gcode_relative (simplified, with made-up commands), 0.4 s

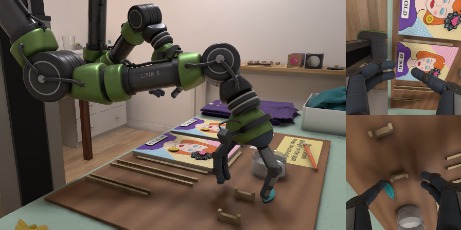R 656 -40 818, -3 0 -100, -98 21 3, 74, tips 0 -46 146, 12 45 147, -12 45 147. L 360 161 926, 0 0 -100, 100 1 0, 29, tips 0 23 129, 12 -22 130, -12 -22 130. Base. Camera 807 -587 1101, -48 84 -25, 87 50 0

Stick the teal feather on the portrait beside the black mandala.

T1 G91 G1 X28.2 Y16.4 Z13.5 A0.1 B-1.2 C0.0 S73.3
